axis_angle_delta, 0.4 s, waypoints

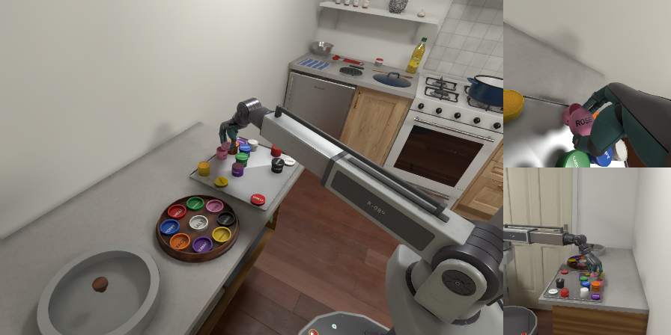R 683 -544 946, -1 1 -100, 67 -74 -1, 47, tips 15 15 122, 24 77 123, 6 77 123, -8 28 66, -17 31 57. Camera 508 419 1565, 5 -80 -60, -99 -13 9

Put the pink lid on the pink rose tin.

position: 2.8 -1.8 -1.0; rotation: -0.14 -0.22 0.97 2.5; gripper: 3.2; thumb: 0.2 2.4 -0.6; index: -0.2 -1.3 -0.2; middle: 0.0 -1.4 -0.4; ring: 0.0 0.0 -0.3; little: 0.1 0.0 0.0
